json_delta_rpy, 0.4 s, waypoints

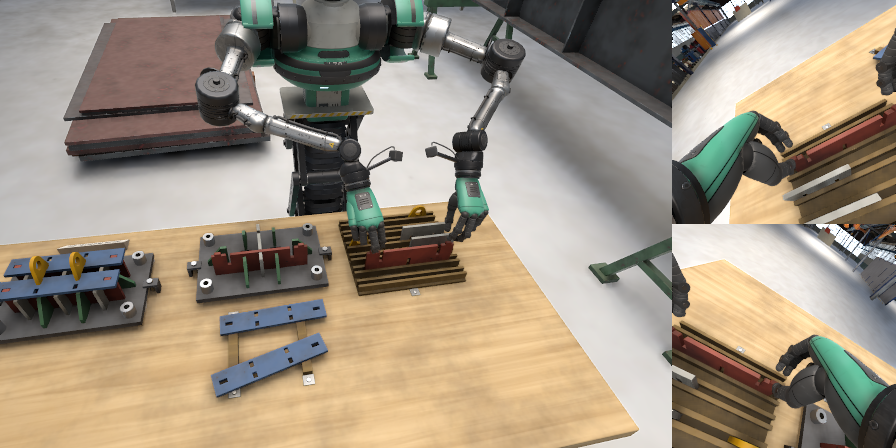R 558 20 116, 4 16 -99, 100 1 4, 17, tips 15 30 125, 23 63 125, 7 63 125, -10 40 67, -21 39 60. L 556 217 119, 4 -17 -98, -100 -1 -4, 17, tips 15 -30 124, 24 -62 126, 7 -63 125, -10 -41 65, -21 -39 60. Base. Camera 1193 -227 794, -71 17 -68, 19 98 4

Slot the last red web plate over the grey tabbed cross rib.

{"right": {"position": {"x": -0.7, "y": 0.5, "z": -41.0}, "rotation": {"roll": 0.2, "pitch": 0.3, "yaw": 0.0}, "thumb": {"thumb_x": 0.1, "thumb_y": -0.7, "thumb_z": 0.0}, "index": {"index_x": 0.0, "index_y": 0.1, "index_z": 0.0}, "middle": {"middle_x": 0.0, "middle_y": -0.1, "middle_z": 0.0}, "ring": {"ring_x": 0.0, "ring_y": -0.1, "ring_z": 0.0}, "little": {"little_x": 0.5, "little_y": -0.4, "little_z": 0.1}}, "left": {"position": {"x": 1.3, "y": -0.2, "z": -43.5}, "rotation": {"roll": 0.0, "pitch": 0.1, "yaw": -0.5}, "thumb": {"thumb_x": 0.1, "thumb_y": 0.1, "thumb_z": 0.0}, "index": {"index_x": 0.0, "index_y": 0.1, "index_z": 0.0}, "middle": {"middle_x": 0.0, "middle_y": -0.1, "middle_z": 0.0}, "ring": {"ring_x": -0.1, "ring_y": 0.0, "ring_z": 0.1}, "little": {"little_x": 0.4, "little_y": -0.1, "little_z": 0.0}}}
